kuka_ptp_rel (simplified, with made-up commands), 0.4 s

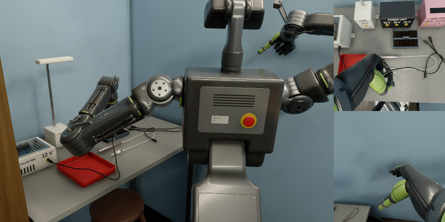R joints 28 131 31 141 -75 65 -49, 323 -207 497, 60 44 -67, 64 -77 7, 96, tips 15 -12 123, 21 106 124, 4 106 125, -13 107 122, -28 104 102. L joints -26 55 42 129 66 -100 99, 317 411 142, 20 -59 -78, -22 -80 55, 1, tips 18 -34 107, 19 -53 110, 7 -45 62, -10 -43 55, -22 -42 51. Torso joints 425. Base. Camera -836 171 624, 94 3 -33, 4 -100 2

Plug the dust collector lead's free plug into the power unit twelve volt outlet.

R: PTP_REL {A1 -0.01, A2 0.01, A3 0.02, A4 -0.08, A5 0.04, A6 0.02, A7 -0.07}
L: PTP_REL {A1 -9.66, A2 -0.60, A3 15.14, A4 -3.62, A5 7.54, A6 -0.98, A7 -6.97}
L: GRIP(0.0)
L: SET_thumb({thumb_x -2.0, thumb_y 11.2, thumb_z 9.7})
L: SET_index({index_x -2.9, index_y -10.1, index_z 12.2})
L: SET_ring({ring_x -0.4, ring_y -1.1, ring_z -0.8})
